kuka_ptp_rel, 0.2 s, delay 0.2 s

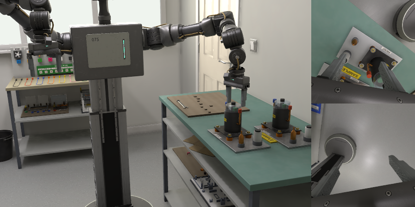R joints -28 139 49 131 -65 36 141, 388 -302 392, 0 0 -100, 50 -87 0, 110. L joints 112 52 -124 82 -76 15 48, 539 496 215, 0 0 -100, -94 -35 0, 73. Torso joints 831. Base. Camera 1940 -247 666, -93 25 -28, 27 96 -3

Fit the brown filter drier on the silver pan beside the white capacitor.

R: PTP_REL {A1 -0.02, A2 -0.09, A3 -0.08, A4 -0.04, A5 -0.04, A6 -0.05, A7 -0.15}
L: PTP_REL {A1 0.11, A2 -0.18, A3 0.09, A4 0.00, A5 -0.18, A6 0.09, A7 0.13}
L: GRIP(110.0)
